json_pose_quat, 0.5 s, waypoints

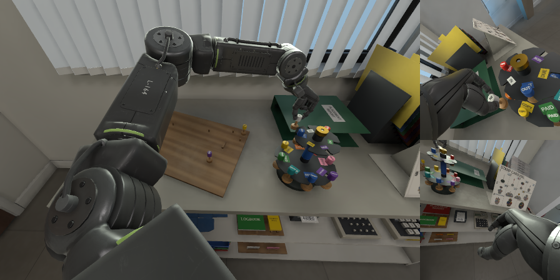R 424 -300 203, -7 26 -96, 97 25 0, 26, tips 13 13 104, 13 66 106, 5 37 62, -8 34 56, -18 33 50. L 627 215 208, -1 0 -100, -85 53 1, 6, tips 13 -25 104, 13 -51 106, 5 -37 56, -9 -34 50, -18 -34 45. Base. Head 49 45. Camera 107 61 555, 46 54 -70, 76 -65 0
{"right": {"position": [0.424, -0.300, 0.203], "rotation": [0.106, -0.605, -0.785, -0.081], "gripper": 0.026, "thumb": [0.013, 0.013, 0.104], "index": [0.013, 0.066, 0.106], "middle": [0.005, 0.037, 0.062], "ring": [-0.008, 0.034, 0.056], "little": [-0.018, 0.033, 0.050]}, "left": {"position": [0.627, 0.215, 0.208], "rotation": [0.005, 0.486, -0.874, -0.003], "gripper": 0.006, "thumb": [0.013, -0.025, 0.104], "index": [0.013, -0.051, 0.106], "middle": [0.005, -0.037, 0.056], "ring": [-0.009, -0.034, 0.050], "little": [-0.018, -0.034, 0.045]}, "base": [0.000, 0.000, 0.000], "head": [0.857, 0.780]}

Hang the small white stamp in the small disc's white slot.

{"right": {"position": [0.423, -0.299, 0.203], "rotation": [0.103, -0.602, -0.788, -0.078], "gripper": 0.025, "ring": [-0.008, 0.034, 0.055]}, "left": {"position": [0.637, 0.197, 0.207], "rotation": [0.001, 0.498, -0.867, -0.001], "gripper": 0.000, "thumb": [0.013, -0.033, 0.103], "index": [0.014, -0.045, 0.103]}, "head": [0.855, 0.780]}
